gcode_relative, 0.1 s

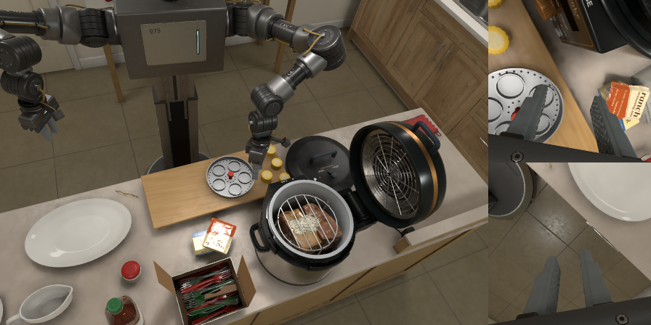R 368 -422 351, 0 0 -100, 89 -46 0, 22. L 546 213 226, 29 -4 -96, 81 -53 26, 47. Base. Camera 1152 -90 1245, -52 21 -82, 24 97 10

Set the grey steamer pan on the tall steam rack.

T2 G91 G1 X-10.8 Y-5.8 Z-10.4 A1.9 B0.0 C-7.1 S47.4
